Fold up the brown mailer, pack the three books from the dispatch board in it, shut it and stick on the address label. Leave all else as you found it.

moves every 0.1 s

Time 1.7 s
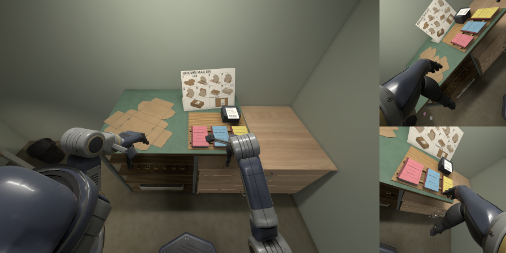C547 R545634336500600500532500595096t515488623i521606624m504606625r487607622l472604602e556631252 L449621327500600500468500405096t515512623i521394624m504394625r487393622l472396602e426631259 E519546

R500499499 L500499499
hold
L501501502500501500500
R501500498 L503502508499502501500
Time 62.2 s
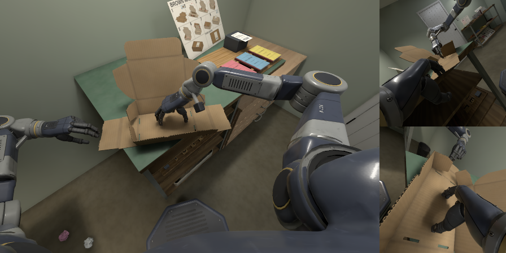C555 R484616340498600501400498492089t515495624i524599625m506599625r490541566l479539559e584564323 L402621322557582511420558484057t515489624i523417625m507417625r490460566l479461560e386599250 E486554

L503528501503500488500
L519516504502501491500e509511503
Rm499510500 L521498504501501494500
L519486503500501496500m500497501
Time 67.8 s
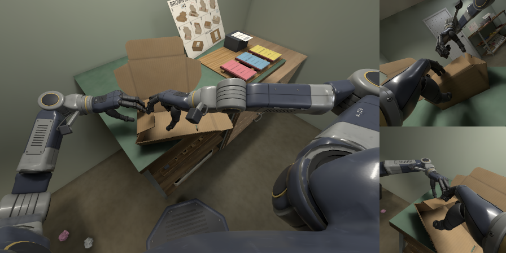C555 R475590320447585494430460559066t515506625i524588625m506588626r490541566l479539560e600556311 L451601335565575513427566486057t515489624i524417626m506417626r490460566l479461560e395606257 E486554

R484503486501510515500
R485503487501510515500e481580491
R485503486501511514500 L501501501
R485505487501510514500 L503501502500501501500m500504499
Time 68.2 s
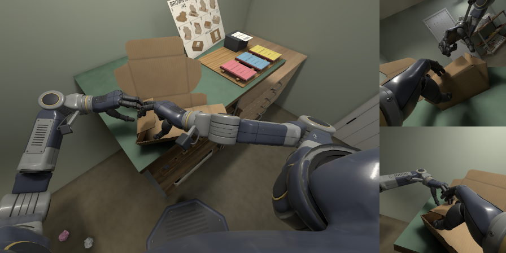C555 R468591315429571504451447569066t515506625i524588625m506588626r490541566l479539560e592592307 L451601336565575513427566486057t515489624i524417626m506418626r490460566l479461560e395606257 E486554

R489515491500508510500 L504501503m500503499
R494524494500505506500 L504502503m500502499
R497522497501502503500 Lm500501500
R499515499 L501501500m499500500
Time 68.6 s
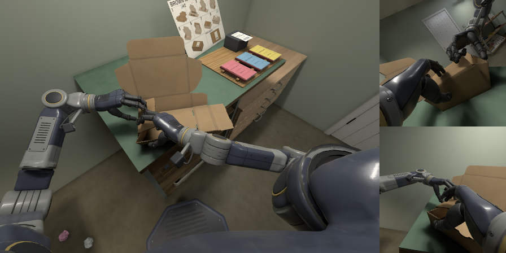C555 R465600313424564509460443571066t515506625i524588625m506588626r490541566l479539560e587612292 L453602337565575513426566486056t515489624i524417626m506419625r490460566l479461560e395605258 E486554

R501508499
L501501499499501500500m500499501
hold
Rr500499499 L500500499m501499501
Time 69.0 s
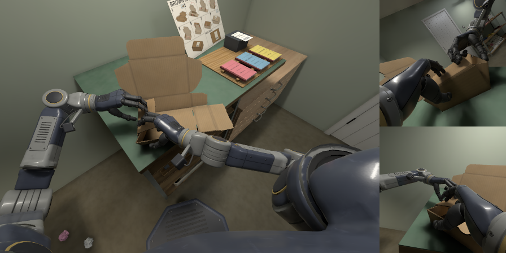C555 R465601313424565509460442571066t515506625i524588625m506588626r490541567l479539560e588613290 L453602337565575512426566486057t515489624i524417626m506418625r490460566l479461560e395605259 E486554

L499498499500499501500t500504500i500497500m501495500
L490489496496498507500t500508501i500493500m500489500
L480479494491497512500i500493500m500491500
L476478493488495511500t500504500m500496500
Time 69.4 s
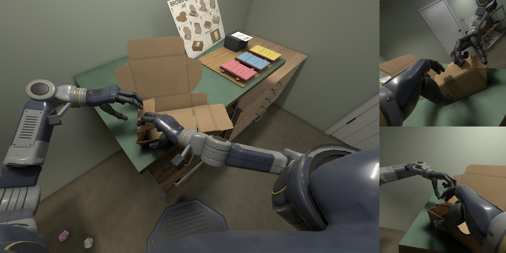C555 R465601313424565509459442571066t515506625i524588625m506588626r490540566l479539560e588613290 L448598335557581508421558480071t515496625i524411626m506409626r490460566l479461560e391600259 E486554

L477485493487494508500e483475499
L479493495485493503500e487482496
L481499496484491500500
Rr499499499 L482502496484490499500
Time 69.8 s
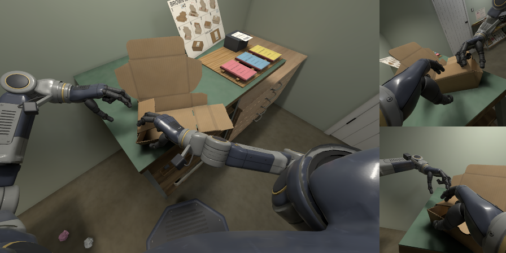C555 R465601313424565509459442571066t515506625i524588625m506588626r490540566l479539560e588613290 L437594333552585494422545457073t515497624i524409626m507409625r490460566l479461560e386592257 E486554

L482502496485490498500
L482502496485490498500
L482502496485491499500
L483503496485490498500
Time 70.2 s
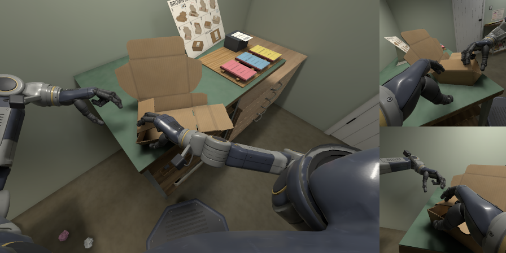C555 R465601313424565509459442571066t515506625i524588625m506588626r489539566l478539560e588613290 L429595331556581482431534436073t515497624i524409626m507409626r490460566l479461560e384591254 E486554

Rr501500500 L485504497485490497500e495495493
Rr501501500 L487506500485490496500
L490508503486489495500
L494510505488489494500
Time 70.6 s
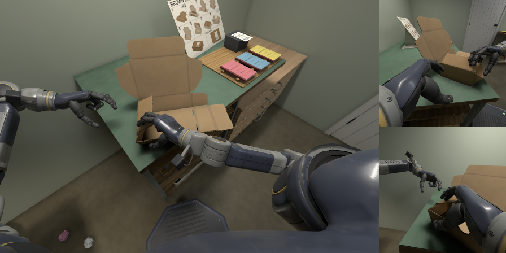C555 R465601313424565509459442571067t515506625i524588625m507589626r490540566l479539560e588613290 L425598331564573476443524422073t515497624i524409626m507409626r490460566l479461560e382590251 E486554

L497512506489489492500
L498513507489488491500
Rm499498500 L498513508489488491500
L499513508489488492500
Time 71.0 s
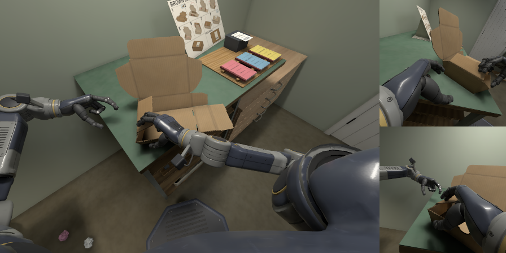C555 R465601313424564509459442571067t515506625i524588625m507589626r490540566l479539560e588613290 L423603334577559477461516409073t515497624i524409626m507409626r490460566l479461560e384595249 E486554

L500513508489488492500e503508495
Rm499497500 L502512515490488492500e504506500
Rm499497499 L506511524491488492500e506505508
L516509531492490493500e508504516
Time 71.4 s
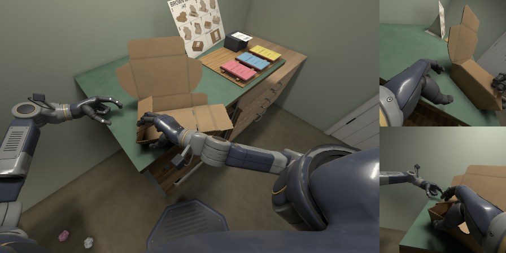C555 R465601313424564509459442571067t515506625i524588625m507589625r490540566l479539560e588613290 L425608342587546483479504402073t515497624i524409626m507409626r490460566l479461560e386598250 E486554

L526506533494492495500e509503520
Rm499497500 L539502526498495498500e509504516
Rm499496500 L545500515500498500500
L531498505
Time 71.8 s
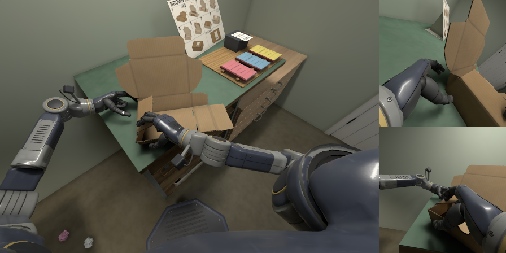C555 R465601312424564509459442571067t515506625i524588625m507588625r490540566l479539560e588613290 L442609353591541487486500401073t515497624i524409626m507409626r490460566l479461560e390600256 E486554

L512498500
hold
Rm499496501 L500500499
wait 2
R500501500
L501499499
hold
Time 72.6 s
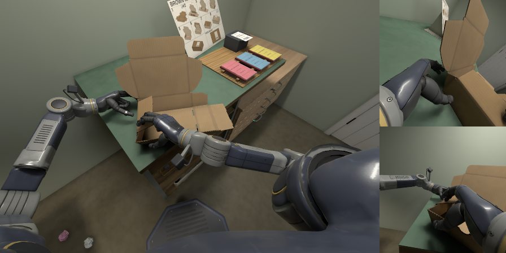C555 R465600313424564509460442571066t515506625i524588625m506588626r490540566l479539560e588613291 L443609353590541488487500401073t515497624i524409626m507409626r490460566l479461560e391600257 E486554

L500499499
L500499499
hold
R500502502 L502499496
R500502506500501500500e500498503 L504499492
R499503509500502500500m498497500e498499503 L505499489
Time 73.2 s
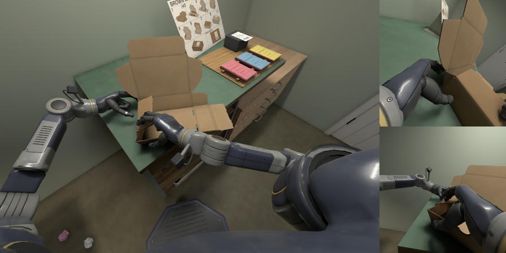C555 R465601314424564510460442571066t515506625i524588625m507587626r490540566l479539560e588612291 L443609352590541488487500401073t515497624i524409626m507409626r490460566l479461560e390601255 E486554

R499503509500503500500m498497499r500500501 L506499488
R499503510 L506500488
R499504512500503499500 L507500488i500503500
R500504512500503499500 L507500488
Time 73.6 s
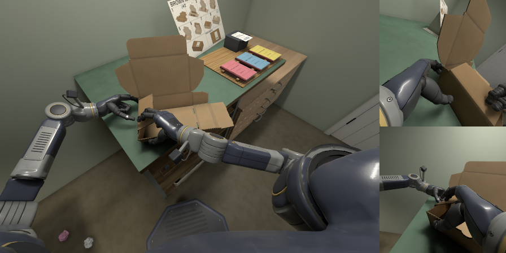C555 R464601317424563512462441571066t515506625i524588625m507588625r490540566l479539560e586613291 L445609348591541488487500401075t515497624i524405625m507409626r490460566l479461560e390603251 E486554

R500504511500503500500 L507500487i500507501
R500504510497503498500m498497501 L507500489i499508501
R500505508491504496500t500505500i500497500m499497500r500500499l500500499 L506500494i499508501
R500506507487504494500t501510500i500495500m499494500r500500497l501500497 L505501498i499508501
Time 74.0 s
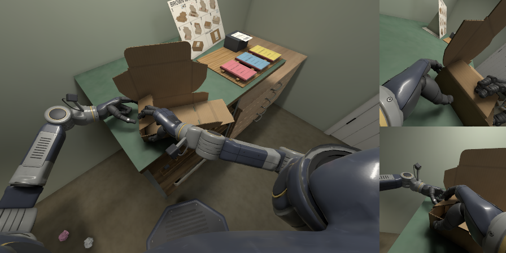C555 R463601321425565512464444575068t515506625i524587625m509590625r490540566l479539560e584613294 L447609344591541489488501401075t515497624i524406625m506408625r490460566l479461560e391605248 E486554

R501507507486505493500t501511500 L506501499i500509501m500502500
R501508507486505492500t500507500r500500497l501501497e489488524 L507501499m500503500e498497503
R500511507485504492500i500498500m494490501r500500497l501500497e489486525 L507501499i500509500
R500513508484504491500t500501500m493490501r500500497l500500498 L506501499
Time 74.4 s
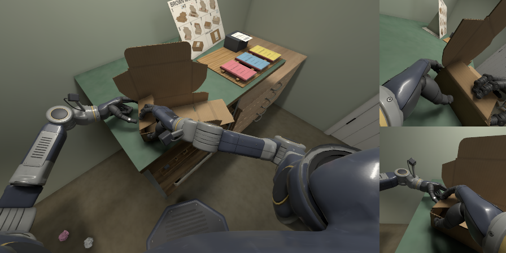C555 R463601322430571504464460585059t515513625i524582625m514592624r491540561l479540556e580609303 L448609345591541490488501401074t515497624i524408625m506409625r490460566l479461560e390604249 E486554

R500515509483503490500t500500499m492490502r499501498l500500498 Li500509501
R499518509482502490500t500499500i500501500m491490502r499502500l499501499 Li500509501
R499520509481501489500t500499500r499502501l500501501 L505501498
R499523509481500488500t500499500m488489502r500501503l500500502 Li500510501
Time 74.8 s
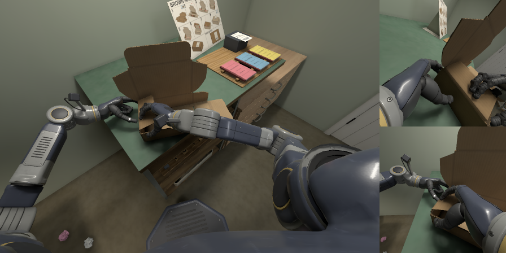C555 R463601323434574491462478590061t515512625i525581625m519595623r490541559l478540554e577604310 L448609345591541490489501401074t515497624i523408625m506409625r490460566l479461560e390604249 E486554

R498526509480499487500t500496500i499505500m487492502r500500503e491482518 Lm500503500
R498530509479499486500r500500503l500499502e490482518 Li501511501
R498533508479499484500r499500503
R499535507480497484500t500497500i499504500m489489505r500499503l500500502 Li501512501
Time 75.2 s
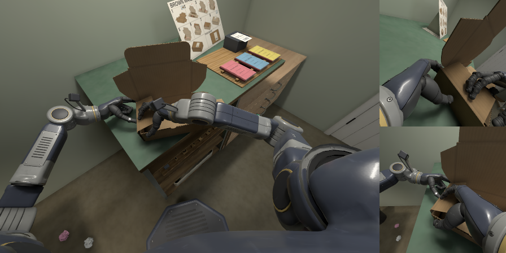C554 R462601323439576476457494590068t515508625i525585626m520598621r491540562l478539557e576599315 L448609346591541490489501401074t515497624i523407625m506408625r490460566l479461560e390604250 E486554

R502536504481495484500i499503500m487486505r499500503
R500502503500500500500m486484506r500500503l500500502e500500500 L500502503500500500500i501513501
Rm484481507r499501503 Lm500504500
Rm486480504r500501503 Lm500501500
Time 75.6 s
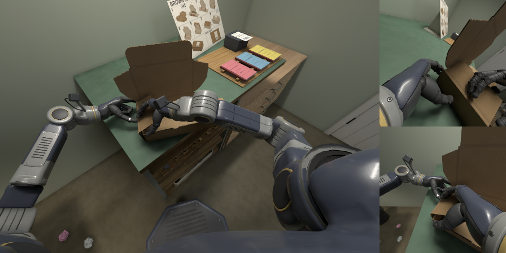C555 R461599322437574476454489588068t515506625i524586626m513592625r490540566l478539559e577599313 L448609345591541491490500401069t515497624i525415626m506411625r490460566l479461560e390604248 E486554

Rm490484501 Li499505500m500498500
Rm489484500l501500500 Li499503500
Rm490483499 Li499502500
Rm489482499 Li500502500
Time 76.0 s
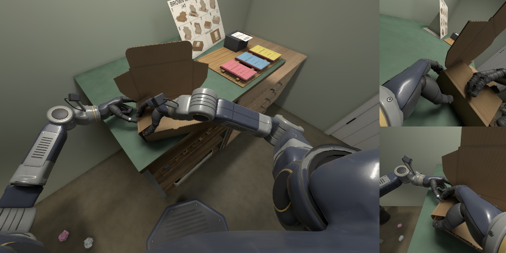C555 R461598323437574475454491588068t515506625i524587626m511591627r490540568l479539559e577598314 L448609345591541491489500401070t515497624i524414626m506410625r490460566l479461560e390604248 E486554

Rm489481498r499501500 Li500501499
Li500501499
R502512499m489480497r499500499 Li500500499
hold
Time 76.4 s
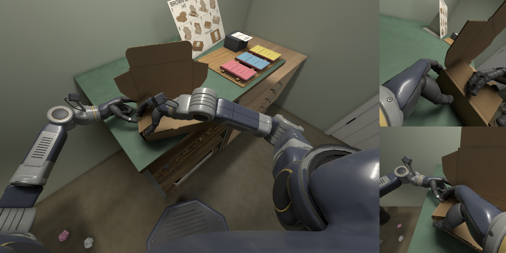C555 R461598323437574475454491589068t515506625i524587626m509590626r490541567l479539559e577598314 L448609345591541490489501401071t515497624i524413625m506410625r490460566l479461560e390604248 E486554

Rm490480497 Li500499500
Rm491481497 Li500499501
Li500499501
Li500498500
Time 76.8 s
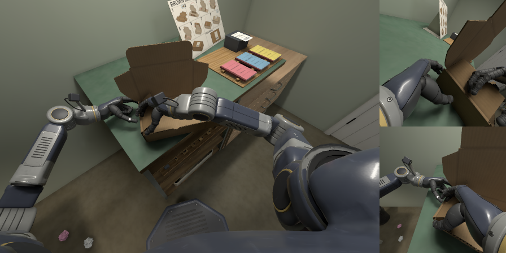C555 R461598323437574475454491588066t515506625i524587626m505587625r490540567l479539559e577598314 L448609345591541490489501401072t515497624i524411626m506410625r490460566l479461560e391604248 E486554

Rr500500499
L500498500499498498500
L497493500499494494500
Rm494483498 L495489500500491490500
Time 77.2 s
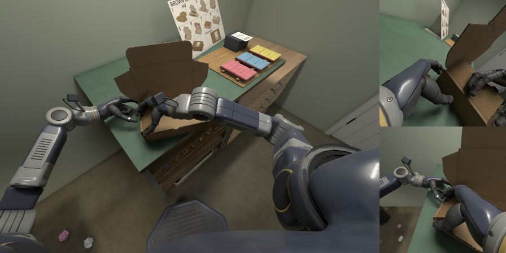C555 R461598323437574475454490588066t515506625i524587626m505587625r490540566l479539559e577598314 L447608345593537494493500400072t515497624i524409625m506410625r490460566l479461560e391606246 E486554

Rr500501500 L495488500500490488500
L497486502500490489500
Rr501500500 L504480504500493493500
L510480505500496496500
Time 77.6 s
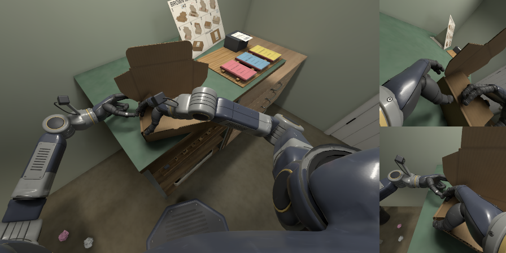C555 R461598323437574475454491588066t515506625i524587626m505587625r490541566l479539559e577598314 L446602346597523506506500400073t515497624i524409625m506410625r490460566l479461560e394610242 E486554

L512492504e498497504
L511505502
L507509501
Rm494483499r499500500 L503508501
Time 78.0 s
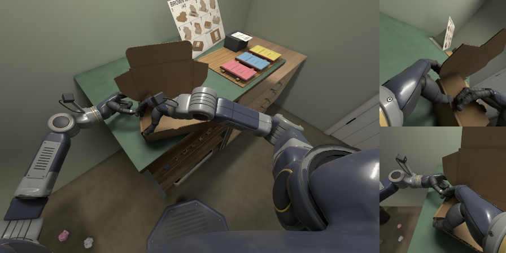C555 R461598323437574475454491588066t515506625i524587626m505587625r491540566l479539559e577598314 L450600348597521508508500400073t515497624i524409625m506410625r490460566l479461560e394610243 E486554

L501505500
Rm495484499r499500501
Lt497500500
Lt496500500
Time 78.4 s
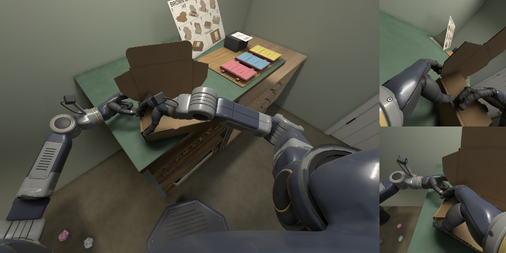C555 R461598323437574475454491588066t515506625i524587626m506588625r490540566l479539559e577598314 L450601348598521508508500400072t518497624i524409625m506410625r490460566l479461560e395611242 E486554

R504512498 L502501500500500500500
R509508499 Lt495500500
R514504500
R515501500 Lt499500500
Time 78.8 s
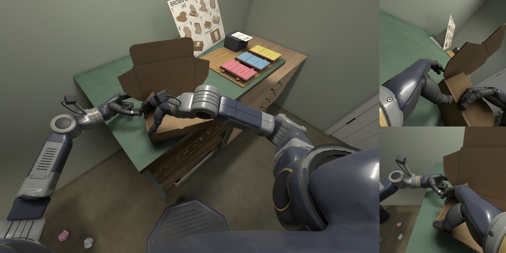C555 R464597323439575474454493589061t515506625i524588626m503576624r490540566l479539559e579597314 L450601348598521508508500400073t513497624i524409625m506410625r490460566l479461560e395611242 E486554

R514499500m496497501 Lt501500500
R514499499500501498500m497502501
R513501498505502499500m498505502r500501500 Lt501500500
R510505494510504500500m499508501
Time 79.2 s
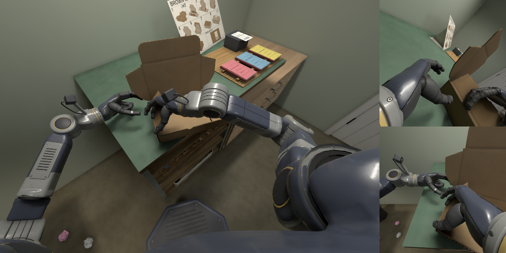C555 R469597323440576476455493589060t515506625i524588626m501575624r490540567l479539559e583597311 L450601348598521508508500400072t514497624i524409625m506410625r490460566l479461560e395611242 E486554

R508509492513505501500m500509501r500500499
R507512491515504502500m501508501e509521476
R506514493515503504500m501507501e511523469
R505518495514501505500m501505500
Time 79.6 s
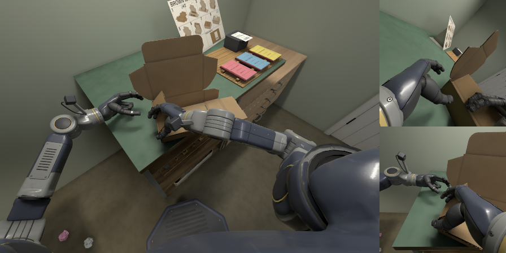C555 R472600321436577495461473588065t519507625i524588626m502586626r490540566l479539559e586606301 L450601348598521508508500400073t515497624i524409625m506410625r490460566l479461560e395611242 E486554

R504517497512500504500t493499500m501503500
R503513500507500501500m501500500
Rt490499499m501497500
R500506502t494499499m500495500
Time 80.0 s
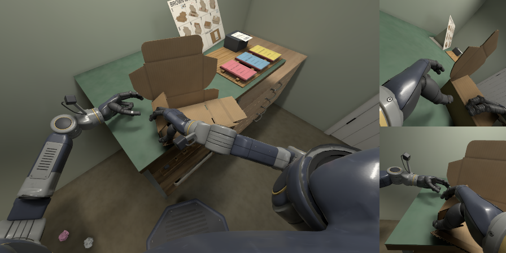C555 R472604320432573506463458583068t515507625i524588626m507593625r490540566l479539559e589611292 L450601348598521508508500400073t515497624i524409625m506410625r490460566l479461560e395611242 E486554

Rm499494500
hold
Rm497493500
Ri497503501m501511500
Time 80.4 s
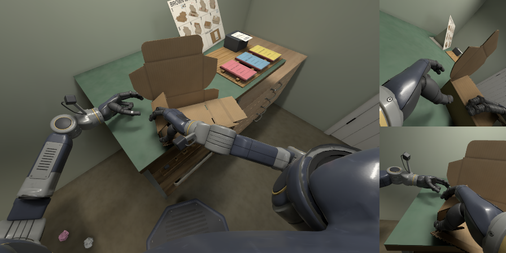C555 R472604320432573506463458583068t512507624i524588626m508592625r490540566l479539559e589611292 L450601348598521508508500400073t515497624i524409625m506410625r490460566l479461560e395611242 E486554

Ri498514498m501514499
Ri499514498m501514499
Ri501514497m500514498
Ri501513496m500514497 L500499499
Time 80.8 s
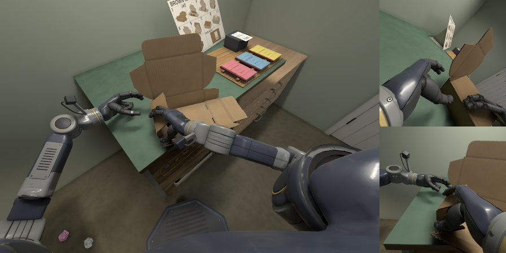C555 R472605320432573506463459583086t512507624i523605623m510611624r490540566l479539559e589611291 L450601348598521508508500400073t515497624i524409625m506410625r490460566l479461560e395611242 E486554

Ri501513495m500514496
Ri501513495m500514495
Ri501513494m501513494
Ri501512493m501513493
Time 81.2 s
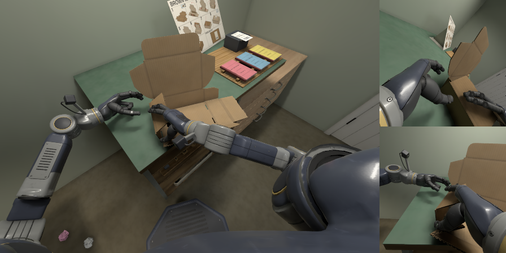C555 R472605321433574506463459583096t511507624i524620617m510627618r490540566l479539559e589611291 L450601348598521508508500400073t515497624i524409625m506410625r490460566l479461560e395611242 E486554

Rm502512493
Ri501508494m502508495
Ri501506495m502502500
Rt500499500m500496505
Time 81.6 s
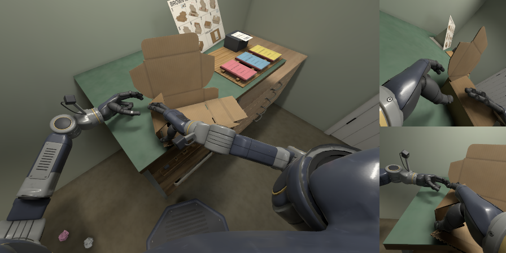C555 R472605321433574506463459583096t511506624i525631609m513638612r490540566l479539559e589611291 L450601348598521508508500400073t515497624i524409625m506410625r490460566l479461560e395611242 E486554

R502498500m499496505 L494499497t500496500i500506500m500505500
R506493501m498496505 L477500491501501501500
R510487503m498497504 L468500487504503503500t500496500i500506500m500505500
R511484504m499503499 L476499488509505506500t500496500m500504500e497497496
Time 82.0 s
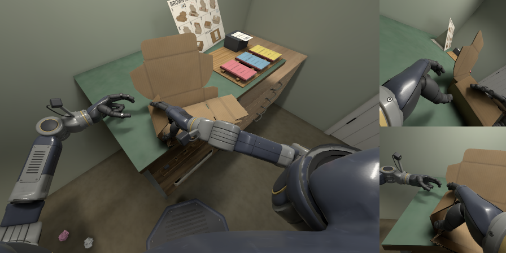C555 R475602321432574506463459583096t512506624i525632608m511634618r490540566l479539559e591609292 L442601345597522507506503400064t515494624i524415625m506414625r490460566l479461560e394611239 E486554

R513483505m500505497 L488499491512507509500t500496500
R517481506m501505496 L494500492513508510500t501495500i500503500m500503500l500500499
R519480507501497499500 L495500491514509510500t500499500i500501500m500501500l501500500
R518484507501492496500 L494500491514509510500t500499500
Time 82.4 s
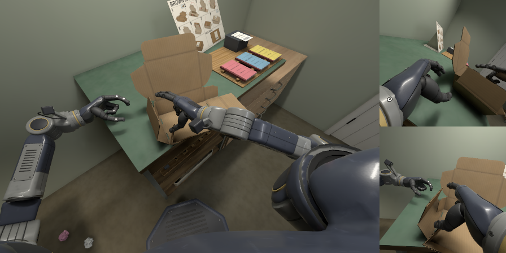C555 R482593325434575504459459582096t512506624i525632608m512639614r490540566l479539559e598600295 L437602340593537501491524403056t515489625i524418625m506418625r490460566l479461559e394610240 E486554

R517490508502489493500e531441508 L494499491514509510500i500499500m500499500
R517493508502487491500e530434505 L494500492514509510500
R518494508502485490500m496500500 L494500491514508509500
R517493508502485490500m495500500 L494500491513508509500
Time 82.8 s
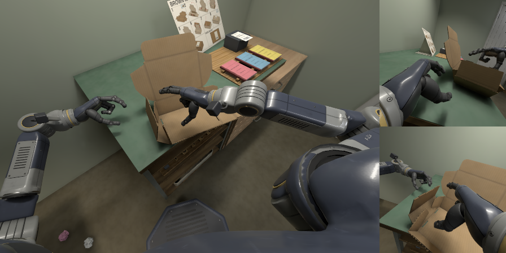C555 R490591328445584494438464570096t511506624i525632608m509639614r490540566l479539559e610572297 L434603337586550499474542413057t515489624i524417625m506417625r490460566l479461560e393609242 E486554

R517493509502485491500m494500500 L494499491513508510500
R516493508502485491500 L494500491514509510500e494493503
R516493507503485491500 L494500491514509510500
R516494506503484490500e496499507 L494500490513508510500
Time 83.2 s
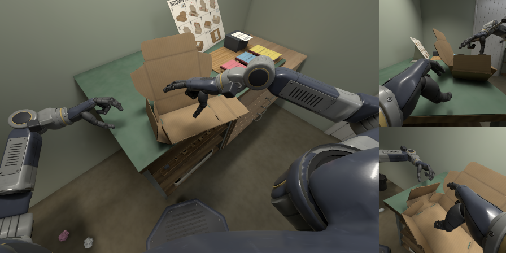C555 R498588332460591487420472553096t511506624i525632608m505639614r490540566l479539559e612563297 L431603333577563500457553427057t515489624i524417625m506417625r490460566l479461560e391607243 E486554

R516494507502484490500m499500500 L495500490513508510500
R516494507502484490500 L494500490514509509500
R514495505502487492500 L494500491514509509500
R507497502501493496500 L494500491513508510500
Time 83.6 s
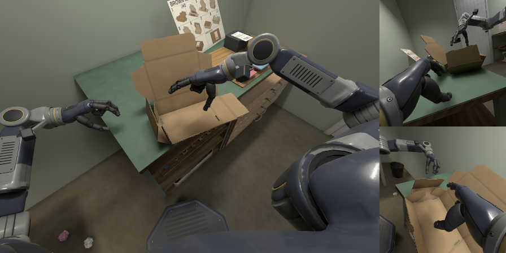C555 R505586335475595483408482534096t511506624i525632608m504639614r490540566l479539559e609561301 L428604329568573505440559446057t515489624i524417625m506417625r490460566l479461560e390605243 E486554

R502499500 L495500490513508510500
L495501489513508510500
L494501489514509510500e495495498
L494500490514509509500e495494498
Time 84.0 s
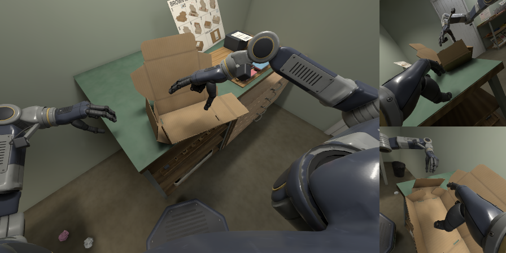C555 R505586335475595483407482533096t511506624i525632608m504639614r490540566l479539559e608561301 L424605325557581513425558467057t515489624i524417625m506417625r490460566l479461560e389604243 E486554

L495500491511507508500
hold
L500500498501501501500
hold
hold
